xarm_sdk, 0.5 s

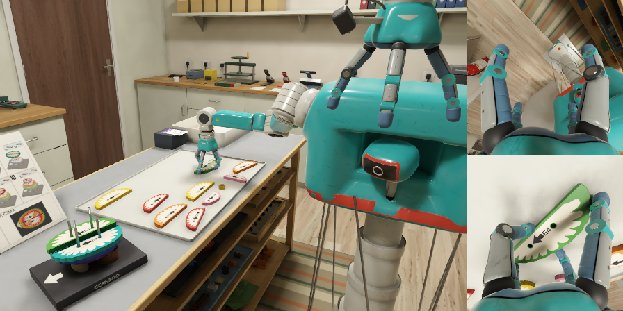R -218 -688 18, 0 1 -100, -7 100 1, 49, tips 0 -29 122, 85 0 117, 0 33 123, -83 0 118. L 417 -18 457, 0 0 -100, 0 -100 0, 126, tips 0 73 123, 73 0 123, 0 -73 123, -73 0 123. Base. Camera 904 -5 550, -84 -42 -35, -45 89 1
right.set_servo_cartesian([-217.7, -688.0, 18.3, 179.7, -0.2, -175.8])
right.set_gripper_position(329)
right.move_thumb(0.0, -29.5, 122.4)
right.move_index(85.0, 0.0, 117.4)
right.move_middle(0.0, 32.7, 122.6)
right.move_ring(-83.3, 0.0, 118.0)
left.set_servo_cartesian([417.5, -18.3, 457.3, 179.8, 0.0, 0.0])
left.set_gripper_position(850)
left.move_thumb(0.0, 72.7, 123.1)
left.move_index(72.8, 0.0, 123.1)
left.move_middle(0.0, -72.8, 123.1)
left.move_ring(-72.8, 0.0, 123.1)
base.move(0.0, 0.0, 0.0)

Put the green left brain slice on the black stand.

right.set_servo_cartesian([-146.4, -707.3, 79.4, 180.0, -0.2, -177.2])
right.set_gripper_position(225)
right.move_thumb(0.0, 3.9, 102.9)
right.move_index(81.8, 0.0, 119.3)
right.move_middle(0.0, -14.3, 90.6)
right.move_ring(-75.0, 0.0, 122.1)
left.set_servo_cartesian([417.4, -18.1, 457.4, 179.8, 0.0, 0.0])
